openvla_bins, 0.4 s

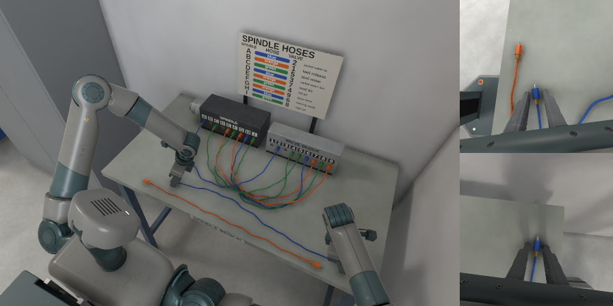R 382 375 986, 30 75 59, -50 65 -57, 30. L -226 115 1220, -32 56 76, 27 -72 64, 30. Base. Camera 1006, 0 -66 -75

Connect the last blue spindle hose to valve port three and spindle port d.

128 128 127 128 128 128 0 129 128 127 128 127 128 0 128 128 128
